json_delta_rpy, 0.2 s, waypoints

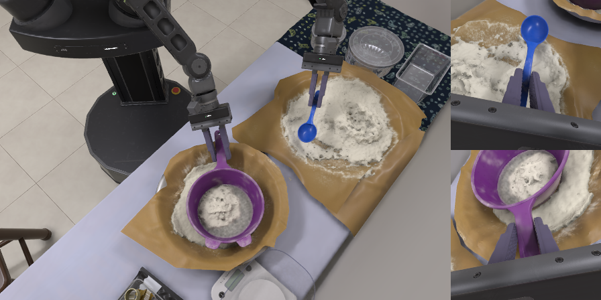R 490 371 71, 66 21 -72, 2 -97 -26, 30. L 340 666 98, 71 -15 -69, -37 -91 -19, 14. Camera 912 356 932, -46 3 -89, 6 100 0

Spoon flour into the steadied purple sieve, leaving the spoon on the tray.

{"right": {"position": {"x": 0.0, "y": 0.0, "z": 0.3}, "rotation": {"roll": 0.0, "pitch": -0.1, "yaw": 0.6}, "grip": 0.01}, "left": {"position": {"x": -28.3, "y": 29.7, "z": -62.0}, "rotation": {"roll": -9.3, "pitch": 5.1, "yaw": 13.9}, "grip": 0.00}}
